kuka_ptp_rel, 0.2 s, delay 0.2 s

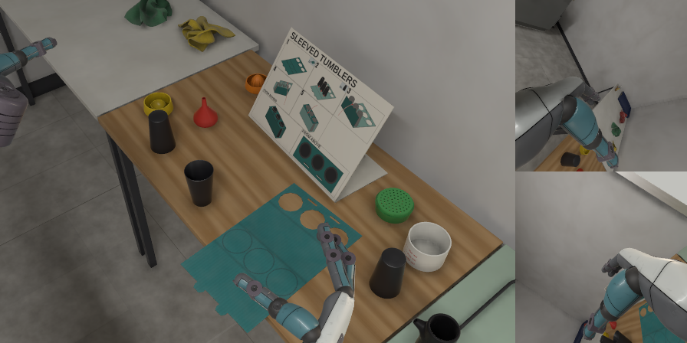R joints 47 41 6 134 71 -42 85, 624 -183 451, 20 98 10, 97 -21 12, 119, tips 21 -14 152, 30 130 154, 6 130 155. L joints 31 146 8 139 72 -89 -129, 552 475 510, 86 50 -12, 50 -77 40, 119, tips 21 13 152, 30 -130 154, 6 -130 154. Torso joints 411. Base. Camera 287 -484 1125, 46 50 -73, 73 -68 0

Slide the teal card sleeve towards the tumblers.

L: PTP_REL {A1 0.23, A2 -1.01, A3 -0.49, A4 -0.73, A5 -0.27, A6 1.47, A7 4.95}
